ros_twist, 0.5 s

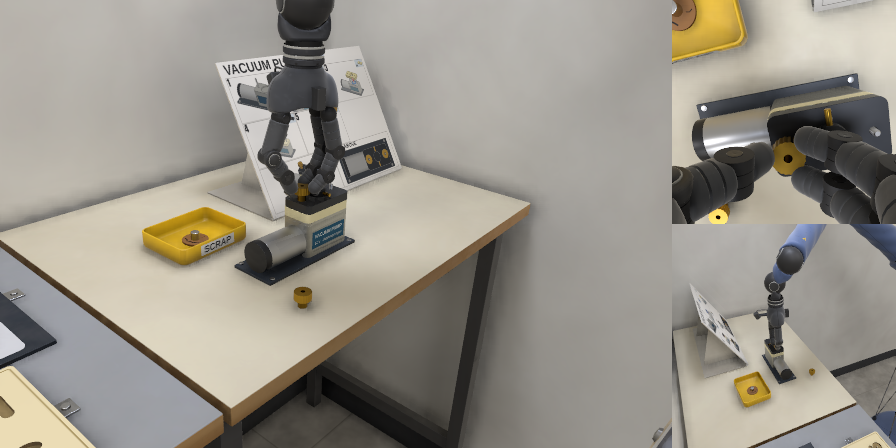R 783 -85 128, 0 0 -100, 2 -100 0, 13, tips 0 -19 176, 15 17 178, -15 17 177. Base. Camera 71 351 444, 74 -53 -42, -56 -83 5

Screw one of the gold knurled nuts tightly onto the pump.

twist: {linear: {x: 0.006, y: -0.002, z: 0.000}, angular: {x: 0.00, y: -0.01, z: -1.90}}
gripper: {position: 0.000}
thumb: {thumb_x: 0.000, thumb_y: 0.000, thumb_z: 0.000}
index: {index_x: 0.000, index_y: 0.000, index_z: 0.000}
middle: {middle_x: 0.000, middle_y: 0.000, middle_z: 0.000}
cmd_vel: {linear: {x: 0.000, y: 0.000}, angular: {z: 0.000}}
